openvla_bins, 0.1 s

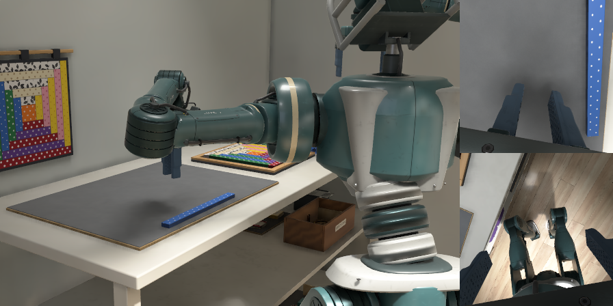R 352 -217 1441, -1 97 23, 100 -1 10, 110. L -139 44 1277, -1 97 22, 60 19 -78, 30. Base. Camera 419, 1 -97 -22

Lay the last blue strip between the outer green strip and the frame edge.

128 128 128 128 128 128 255 128 128 128 128 128 128 69 138 118 138
